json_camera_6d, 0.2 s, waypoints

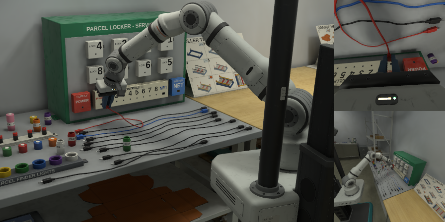R -238 -25 1702, -27 70 66, -84 16 -51, 11. Base. Camera 618, 2 -95 -33
{"arm": {"position": [-0.238, -0.025, 1.702], "rotation": [0.464, 0.698, -0.546, -0.844, 0.161, -0.512], "gripper": 0.011}, "base": [0.000, 0.000, 0.000]}

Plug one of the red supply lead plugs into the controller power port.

{"arm": {"position": [-0.247, -0.028, 1.712], "rotation": [0.464, 0.698, -0.546, -0.844, 0.161, -0.512], "gripper": 0.000}, "base": [0.000, 0.000, 0.000]}
